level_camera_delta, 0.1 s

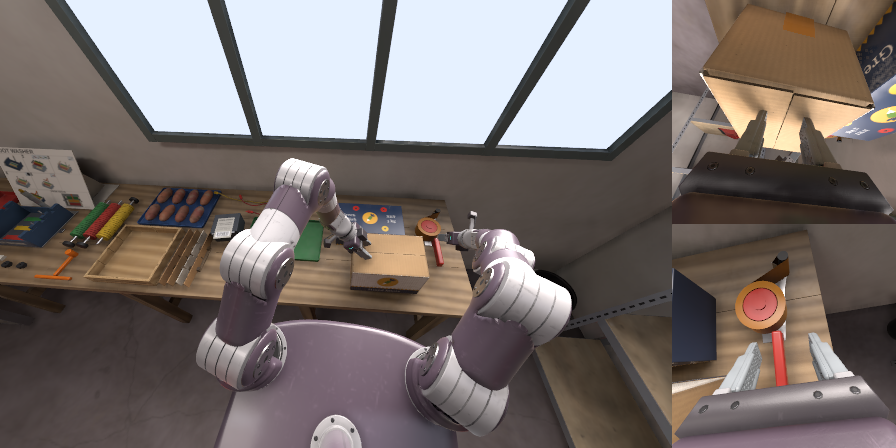R 477 782 523, 3 81 58, 100 0 -5, 67. L 115 723 430, 57 82 -3, 5 -1 100, 47. Base. Head 8 53. Camera 905, 0 80 61, 100 0 0

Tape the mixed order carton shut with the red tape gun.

R500501501500500500500 L509505504500499500501 B494511494
